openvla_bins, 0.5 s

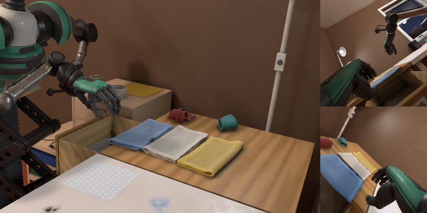R -167 19 1062, 31 93 22, 92 -23 -31, 45, tips 15 18 124, 21 77 125, 4 78 125, -13 77 122, -28 80 109. L -266 -10 1331, 57 73 -38, -43 66 62, 30, tips 15 -25 124, 21 -69 126, 4 -69 126, -12 -70 121, -28 -72 109. Base. Camera 670, 7 -94 -33

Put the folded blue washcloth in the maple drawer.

114 144 179 115 146 75 96 128 131 128 128 125 128 128 126 128 128 126 128 128 126 128 196 142 112 143 124 143 94 128 130 128 128 126 128 128 127 128 128 127 128 128 127 128 128 128 128
